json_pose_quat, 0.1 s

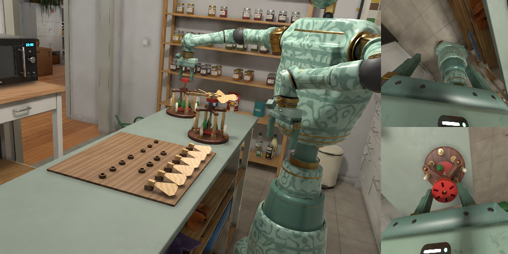R 305 -705 208, -1 0 -100, 67 -74 0, 57. L 298 163 160, -1 0 -100, 0 -100 0, 110. Base. Camera 1017 977 504, -40 -87 -30, -92 39 10
{"right": {"position": [0.305, -0.705, 0.208], "rotation": [0.001, -0.933, -0.360, 0.002], "gripper": 0.057}, "left": {"position": [0.298, 0.163, 0.160], "rotation": [0.001, -1.000, 0.000, 0.005], "gripper": 0.110}, "base": [0.000, 0.000, 0.000]}

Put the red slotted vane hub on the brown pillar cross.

{"right": {"position": [0.305, -0.705, 0.202], "gripper": 0.055}}
